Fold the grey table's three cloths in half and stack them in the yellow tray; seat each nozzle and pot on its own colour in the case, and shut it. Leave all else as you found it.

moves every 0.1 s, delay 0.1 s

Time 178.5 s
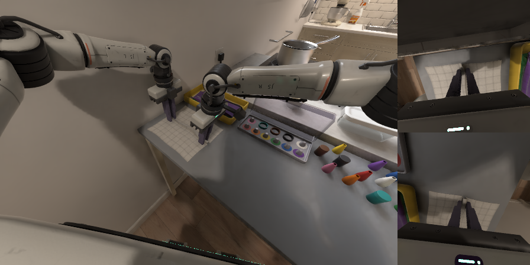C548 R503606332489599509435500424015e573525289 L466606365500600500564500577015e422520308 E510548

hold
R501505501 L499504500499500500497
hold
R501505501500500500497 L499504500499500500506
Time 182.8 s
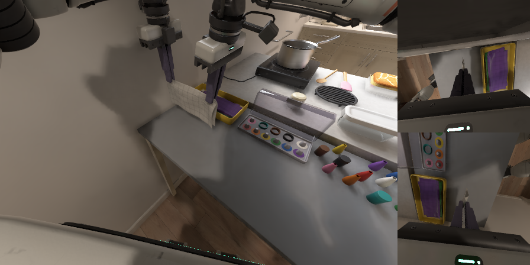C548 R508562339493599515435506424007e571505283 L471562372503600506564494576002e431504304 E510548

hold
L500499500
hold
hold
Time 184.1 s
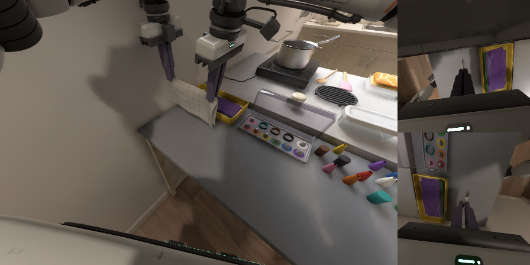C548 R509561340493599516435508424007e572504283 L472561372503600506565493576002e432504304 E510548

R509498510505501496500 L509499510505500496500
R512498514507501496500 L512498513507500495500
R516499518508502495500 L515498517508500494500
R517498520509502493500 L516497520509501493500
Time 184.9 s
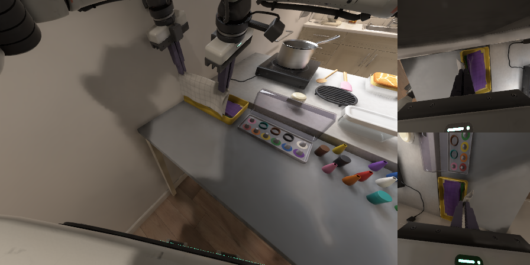C548 R521560355510592537435535432007e572502281 L484560386520594529561465571002e429506305 E510548

R518499523510502492500e496495499 L518499522510500492500
R518499522510503492500 L517500523510501491500
R518500522510502492500 L518499523510501491500
R518501522509502492500 L518500522510501492500
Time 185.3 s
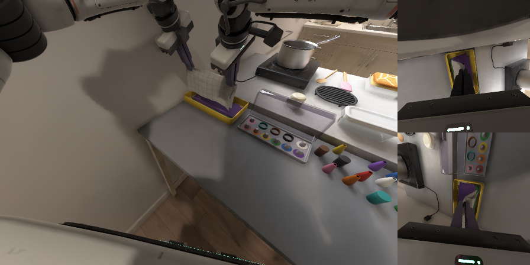C548 R529559364523584550438552441007e570501281 L492560396532585542556448564002e428509306 E510548

R518501522509502492500 L519500522510500492500
R518501522509502493500 L518501522510500492500
R518501521509502493500 L518501522509500492500
R517503521508502493500 L518503521508501493500
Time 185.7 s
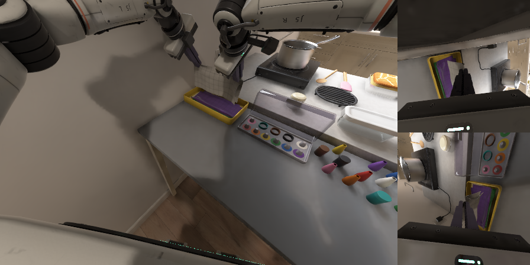C548 R537560374533573560443566451007e569502282 L499560406541574553550433555002e430514308 E510548

R517504520507502494500 L517504521508500494500
R516505519507501495500 L516505520507500494500
R514506517506501495500 L514507517506500495500
R512509514505501496500 L512509514505500496500
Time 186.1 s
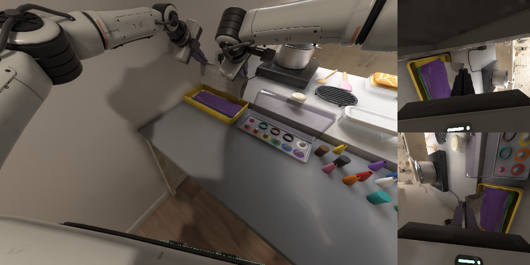C548 R544562383541563566448576460007e567506284 L507562414548564560543423547002e436521310 E510548

R509510511504501497500 L509510512505500497500
R507510508503501497500 L507510508504500497500
R505511506 L505510506
R503509504501500499500 L503509504501500499500
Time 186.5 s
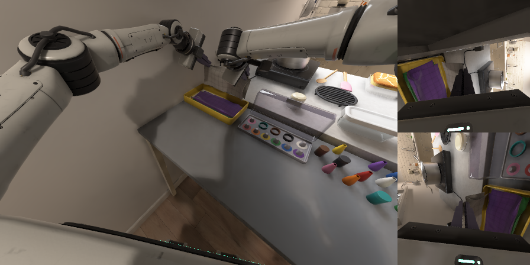C548 R548566387545557568452580465007e566510286 L511566419551558564540419543002e439527311 E510548

R503508502 L503507503
R502505502501500500500 L501505502
R501503501 L501503501
L500501501501500499500
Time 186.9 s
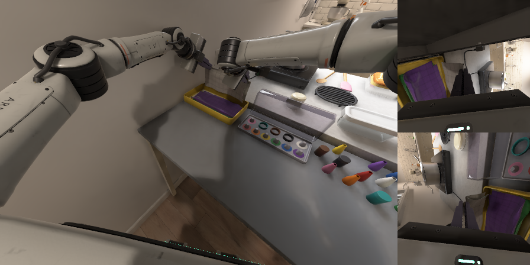C548 R549569388545556569452581466007e566511286 L511569420551558564540418542002e441529311 E510548

hold
L499500500500500500500
hold
hold
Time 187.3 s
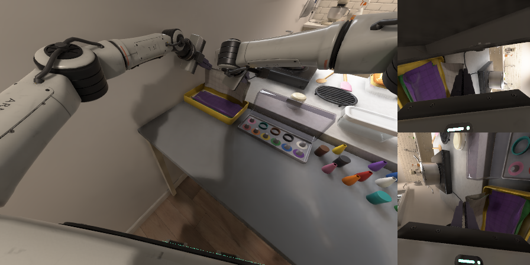C548 R549569388545556569452581466007e566511286 L511569420551557564539418542002e440529311 E510548

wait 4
R500501500 L500501500
R500503500 L500503500
R499507499 L499507499
R498510498499500500500 L499510499499500500500
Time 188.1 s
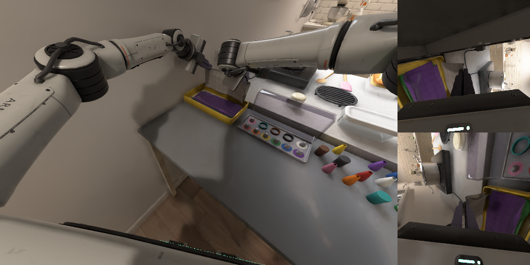C548 R549570388545556569452581466007e566512286 L512570420551557564539418542002e440529311 E510548

R498512498 L498512498499500501500
R498513497499499501500 L498513497499500501500
R496513496498499501500 L497513495498500502500
R495512495497499502500 L496512494497500502500
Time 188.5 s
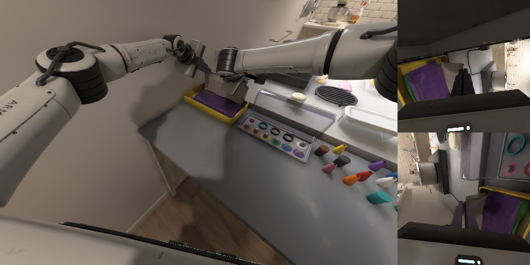C548 R548575387544558569451580464007e566514287 L511576419550559563540419543002e439531311 E510548

R494511493497499503500 L494510493497500502500
R494510491496499503500 L492510492497500503500
R493510491496499503500 L492510491496500504500e496492499
R493510491496500503500 L493511491495500504500
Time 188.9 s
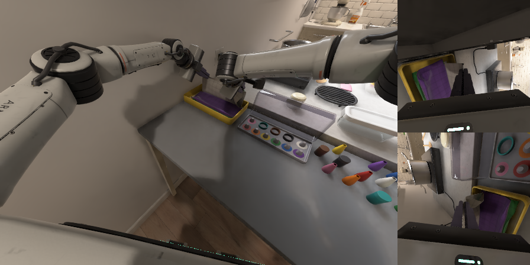C548 R546580384541563566449576459007e567515287 L508580416548564560543423547002e436529311 E510548

R493511491496500504500 L493510491496500503500
R492511491496499504500 L492510491496500503500
R492510491496499503500 L492510491496500503500
R492509491496499503500 L493510491496500504500
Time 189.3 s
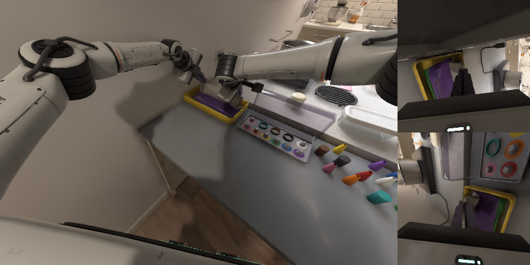C548 R542585380537569563446571455007e568515287 L505584412544570556547428552002e434527311 E510548

R492510491496499503500 L492510491496499504500
R493510491496499503500e500499500 L492509491496499503500
R493509491496499503500 L492509491496500503500
R492508491496499503500 L492509491496500503500
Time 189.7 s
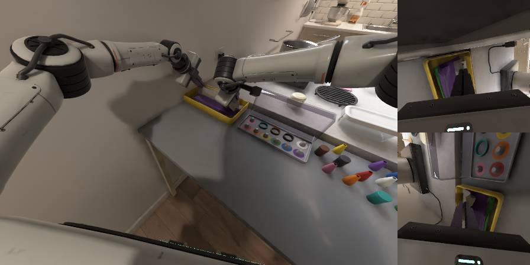C548 R539589376533574559443565450007e569515287 L501589408540575552550434556002e433526311 E510548

R492509491496499504500 L492509491496500503500
R493509491496499503500 L492510490496500504500
R493509490496499503500 L492509490496500504500
R492509490496500503500 L493508491496500503500
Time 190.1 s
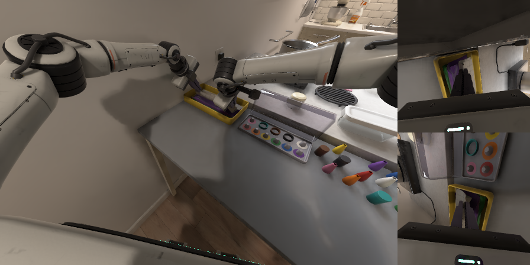C548 R536593372528579555441560445007e570516287 L498593404536580548553440560002e431525311 E510548

R493508492497500503500 L493508492497500503500
R493508493497499502500 L494507493497500502500
R496506494498499502500 L495505495498500502500
R497503496 L497503497
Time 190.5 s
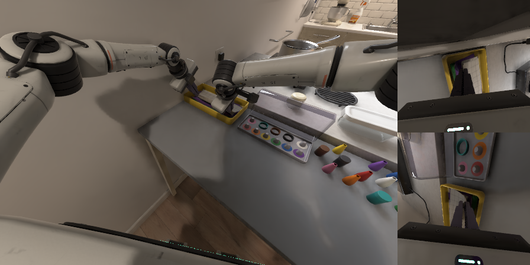C548 R533596369525582552439555442007e571517287 L495596400534583544555445562002e430525310 E510548

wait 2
L500500500
hold
R500500500500500500513 L500500500500500500518
hold
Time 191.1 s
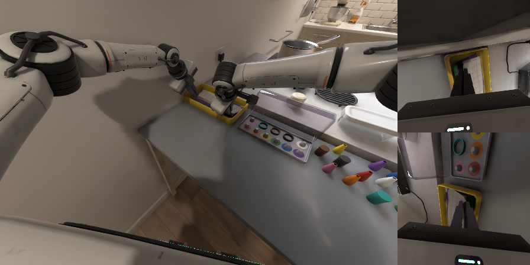C548 R532596368524582551439554442007e571517287 L495596400533584544556445562002e429525310 E510548

hold
hold
hold
hold
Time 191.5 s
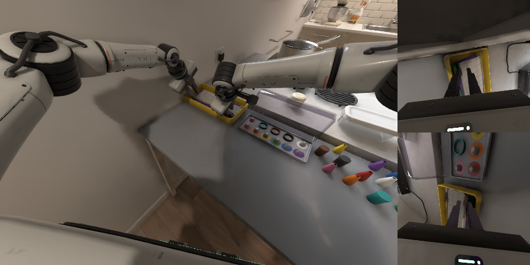C548 R532597368524582551439554442020e571517287 L495596400533584544556445562020e430525310 E510548

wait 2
R500499500 L499499499
R499497499 L499497498
R498495497 L497495497
R496493496 L496493496499499500500
R495491494499500500500 L495491495
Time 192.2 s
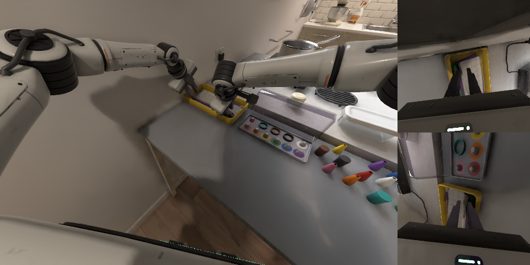C548 R532595367524582552439554442020e571516287 L494595399533584544556445563020e428523310 E510548

R494489493 L495490493
R493488492 L493489491
R492488491499500501500 L492488490499500501500
R492487489498500502500 L491486489498500501500
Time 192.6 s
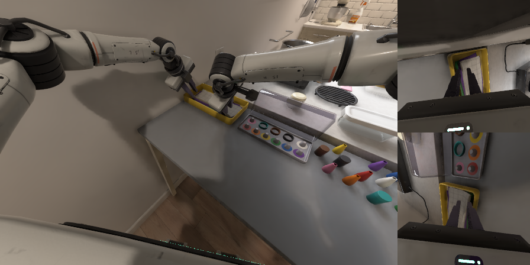C548 R529590364524583551439553441020e570513286 L491590396532584544555446563020e423519308 E510548

R492483488498500502500 L491484488497500502500
R493480487497500502500 L493480487496500503500
R494477487496499503500 L495477487496500503500
R497477489496499503500 L496478488496500503500
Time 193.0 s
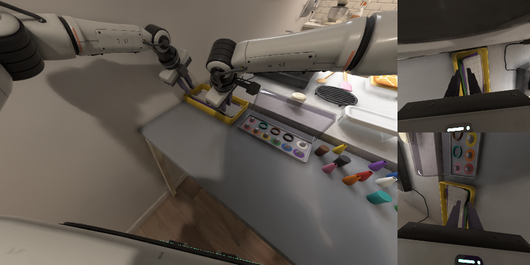C548 R525582359521585548438549439020e572508284 L488582390530587540557451566020e420513306 E510548

R497480490496499503500 L496480490496500503500
R497486493497500502500 L498485493497500502500
R498492496498500502500 L499491496498500502500
R499496498
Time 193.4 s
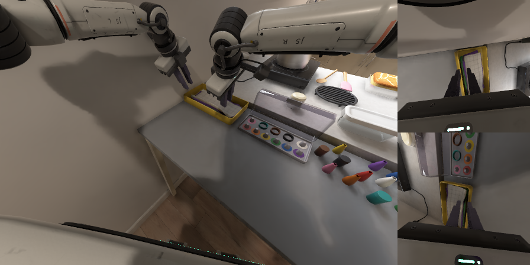C548 R524575355517588544436544436020e574506283 L486575386526590536558456568020e421509305 E510548

hold
hold
hold
R503500498500499499500 L500500500
R506500496499497499500
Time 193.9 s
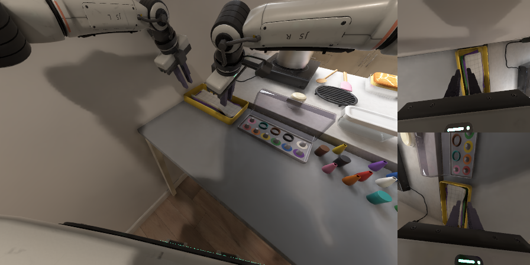C548 R524574354516589543436543436020e575505282 L486574386526590535559457568020e421509305 E510548

R512499492498495500500
R517499488498494500500
R523498484497491499500
R527498480496488498500
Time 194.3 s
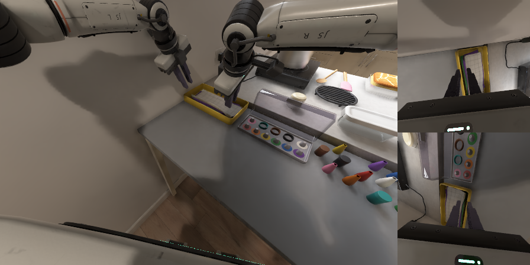C548 R530574350514590542442542430020e584504279 L486574386526590535559457568020e421509305 E510548

R532497477496487498500e537496479
R534497475495486498500
R534499475495485497500
R534500476495485497500
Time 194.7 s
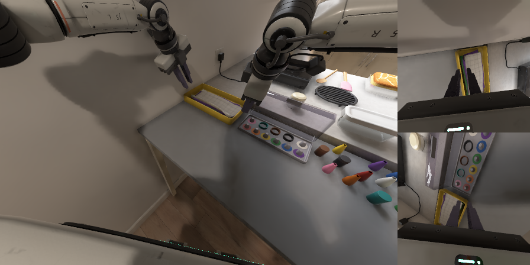C548 R544572340508592539460539417020e601504268 L486574386526590535559457568020e421509305 E510548

R533501477494485497500
R532502477494485498504
R531504478495484498500
R531505479495484497506
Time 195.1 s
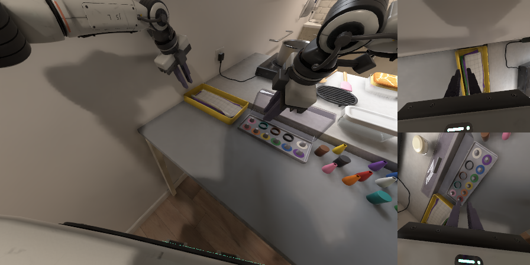C548 R558573330502594534481534408020e615509257 L486574386526590535559457568020e421509305 E510548

R531506479494484497500
R530506479494485497507e518509476
R530505479495484497500e516508475
R530505480495484497500e515509476
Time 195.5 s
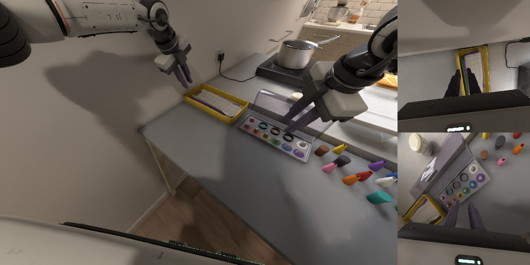C548 R572575321499596527506527404028e624513246 L486574386526590535559457568020e421509305 E510548

R531505480495484497500
R531505479494484497504
R531505479494484498500
R531505480495484498500
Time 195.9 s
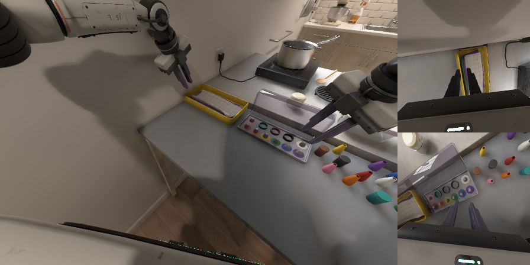C548 R585578312497598519530519406032e629519236 L486574386526590535559457568020e421509305 E510548

R531506479495484497500
R531506479495484497504
R530506480495485497500
R529507480495485497500
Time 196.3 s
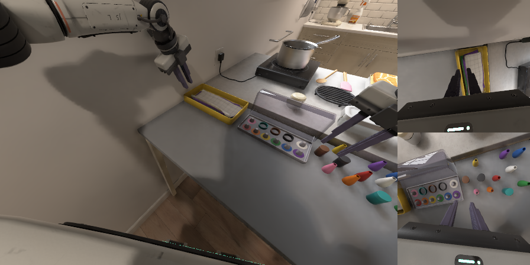C548 R599580303496599511552511415036e632524227 L486574386526590535559457568020e421509305 E510548

R528510481495486497500
R527513483495487497500
R524515486496489498500
R520516488497490498500
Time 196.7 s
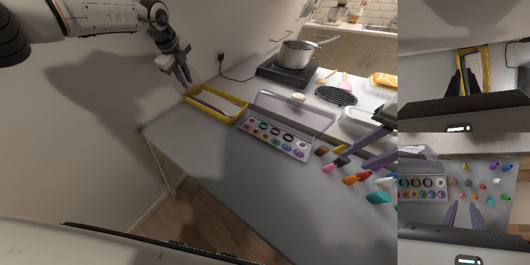C548 R611585295499600504569504427036e634528221 L486574386526590535559457568020e421509305 E510548

R516514491498493498500
R511512493498495499500
R507509496499497499500
R504506498499498499500
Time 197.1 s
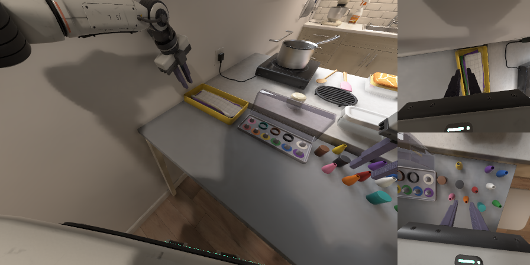C548 R617591291500600500576500435036e634530218 L486574386526590535559457568020e421509305 E510548

hold
R500500500500500500500
R500500500
hold
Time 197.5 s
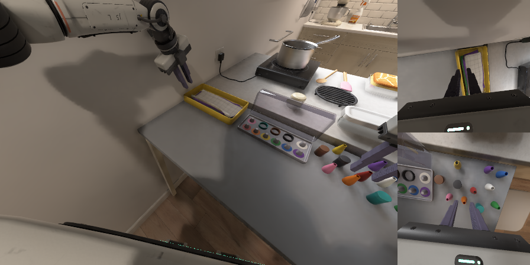C548 R618592291500600500576500435036e634530218 L486574386526590535559457568020e421509305 E510548

hold
R500502500
R501505500
R501510500
R501515500500500501500
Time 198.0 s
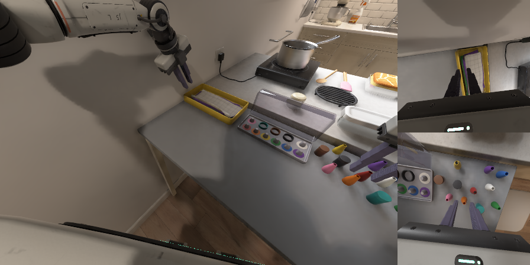C548 R618593291500600500576500435036e634531218 L486574386526590535559457568020e421509305 E510548

R501519500
R501520500
R500519500
R500516500
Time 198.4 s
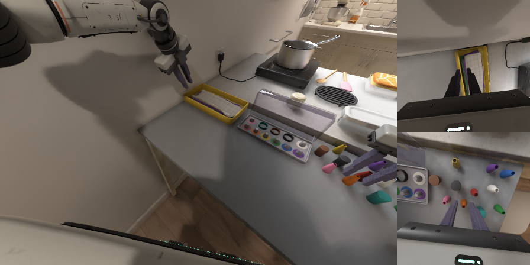C548 R618601291500600500576500435036e634532218 L486574386526590535559457568020e421509305 E510548

R500511500e499498501
R500507500
R500503500
hold
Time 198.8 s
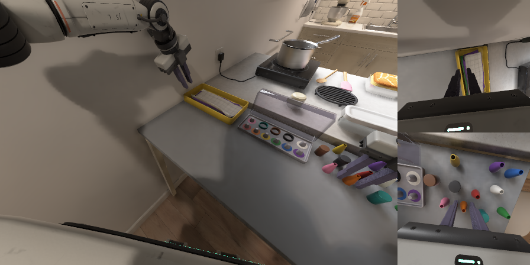C548 R618606291500600500576500435036e634531218 L486574386526590535559457568020e421509305 E510548

hold
R500499500500500500497
hold
hold
hold
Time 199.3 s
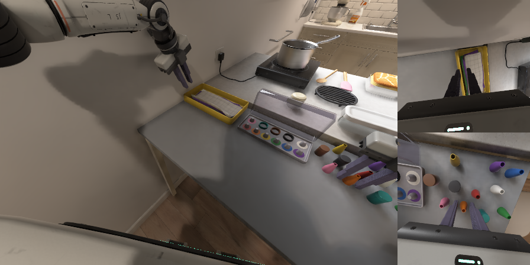C548 R618606291500600500576500435033e634531218 L486574386526590535559457568020e421509305 E510548

R500500500500500500497
hold
R500500500500500500497
hold
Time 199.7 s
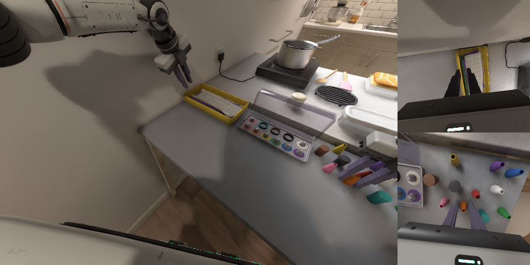C548 R618606291500600500576500435027e634531218 L486574386526590535559457568020e421509305 E510548

R500500500500500500497
hold
R500500500500500500497
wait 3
R500498500
R500494500
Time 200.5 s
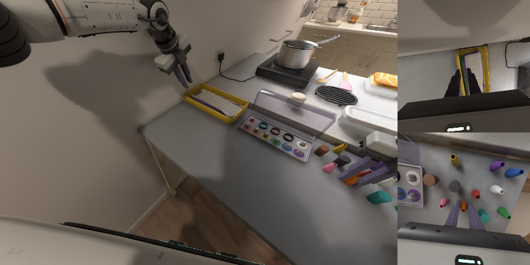C548 R618606291500600500576500435024e634531218 L486574386526590535559457568020e421509305 E510548

R500489500
R500484501
R499480501
R497478503
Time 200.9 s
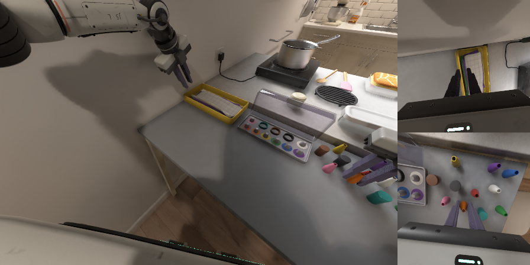C548 R618600291500600500576501435024e634531217 L486574386526590535559457568020e421509305 E510548

R493479506
R489481510
R483486515
R478490520
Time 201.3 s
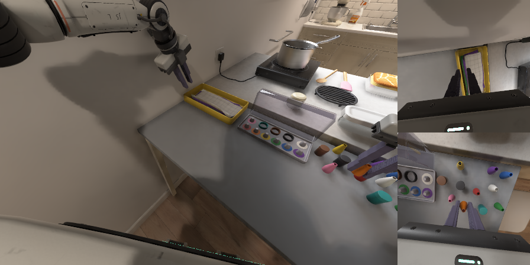C548 R614591294500600500576500435024e634527223 L486574386525590535559457568020e421509305 E510548

R473495524
R470498527e490485534
R469499529
R469499529
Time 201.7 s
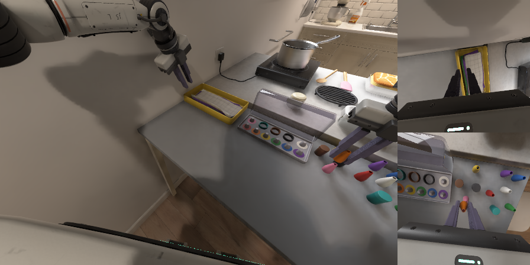C548 R602589305500600500576500435024e629521237 L486574386525590535559457568020e421509305 E510548

R468501528
R468500529
R468500529
R468500529
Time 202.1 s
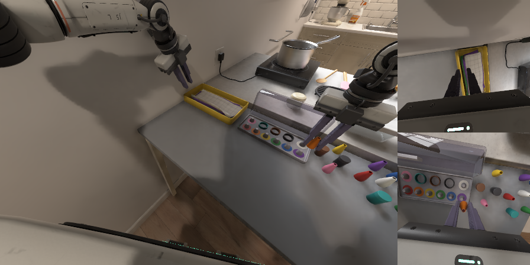C548 R588589318500600500576500435024e621519253 L486574386525590535559457568020e421509305 E510548

R469500529e475492532
R469500529e473493531
R468500529e472498530
R469501528
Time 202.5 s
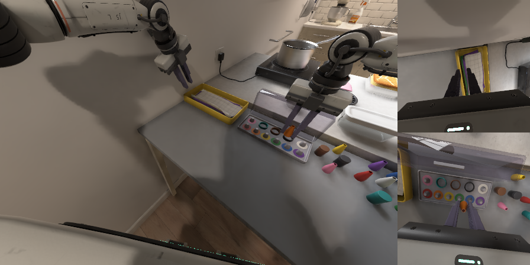C548 R575589330500600499576500435024e610517267 L486574386525590535559457568020e421509305 E510548

R471503526
R474506524
R480508519
R485509514
